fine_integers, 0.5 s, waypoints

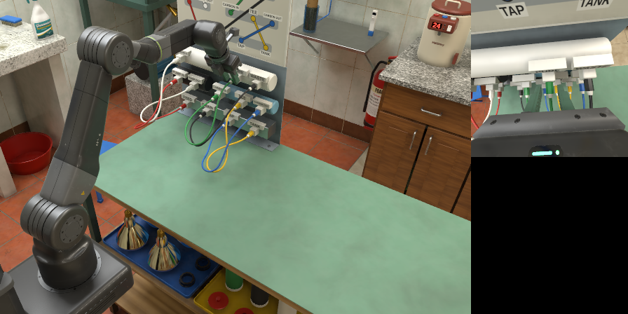R 791 8 276, 51 2 -86, 2 -100 -1, 32. Base. Camera -306 -812 979, 65 47 -60, 60 -80 2
79141,804,27579,-30180,-336,-8238,3154,0,0,0

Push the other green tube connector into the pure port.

70203,608,36133,-30179,-367,-8488,3154,-5,0,0
